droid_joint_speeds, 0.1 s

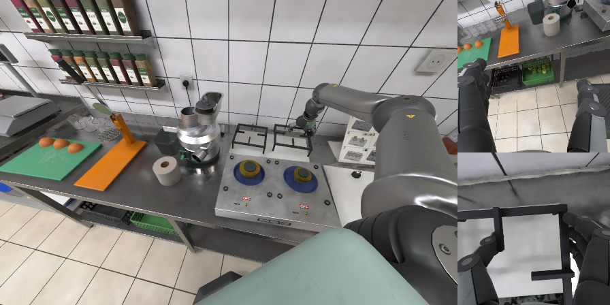R joints 100 64 -119 57 -55 -2 -147, 617 -701 930, 32 -30 -90, -61 -79 5, 94, tips 0 -55 145, 23 49 146, 0 56 147, -23 54 147. L joints 104 143 -75 129 -64 45 134, 280 475 1160, 73 -46 -51, -65 -70 -30, 126, tips 0 76 145, 23 -74 147, 0 -74 147, -23 -74 147. Torso joints 744. Base. Head -24 45. Camera 128 -35 1473, 65 -28 -71, -40 -92 0

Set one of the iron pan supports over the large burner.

[0.65, 0.16, -0.30, 0.54, -0.32, -0.11, 0.24, 0.38, 0.000, 0.000, 0.000, 0.000, 0.000, 0.000, 0.000, 0.000, 0.000, 0.000, 0.000, 0.000, -0.01, -0.01, 0.05, 0.00, -0.01, 0.02, 0.03, 0.00, 0.000, 0.000, 0.000, 0.000, 0.000, 0.000, 0.000, 0.000, 0.000, 0.000, 0.000, 0.000, -0.013, 0.000, 0.000, 0.00, 0.00, 0.00]
